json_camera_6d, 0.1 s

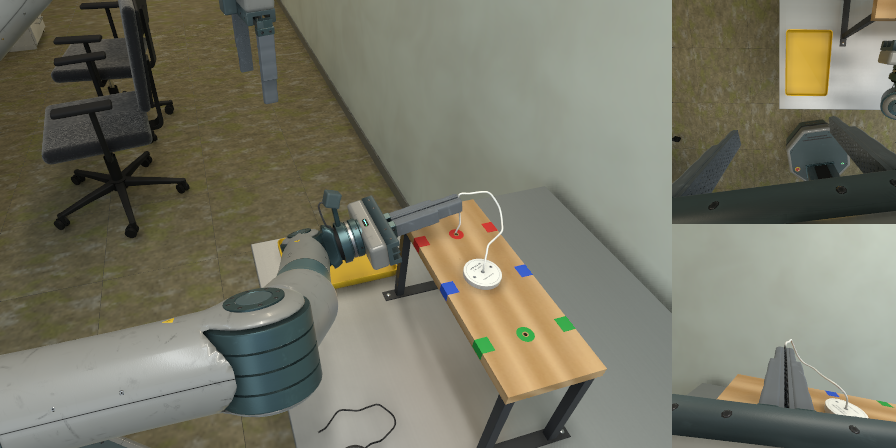R 195 -33 815, 94 -32 8, 26 59 -76, 2. L -141 -261 879, 0 75 67, 42 60 -68, 128. Camera 807, -1 -74 -67
{"right": {"position": [0.195, -0.033, 0.815], "rotation": [-0.195, -0.739, -0.645, 0.264, 0.593, -0.760], "gripper": 0.002}, "left": {"position": [-0.141, -0.261, 0.879], "rotation": [0.906, -0.285, 0.312, 0.423, 0.603, -0.677], "gripper": 0.128}}

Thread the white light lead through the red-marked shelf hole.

{"right": {"position": [0.196, -0.033, 0.813], "rotation": [-0.206, -0.738, -0.643, 0.262, 0.591, -0.763], "gripper": 0.000}, "left": {"position": [-0.141, -0.261, 0.878], "rotation": [0.906, -0.286, 0.311, 0.423, 0.603, -0.676], "gripper": 0.128}}
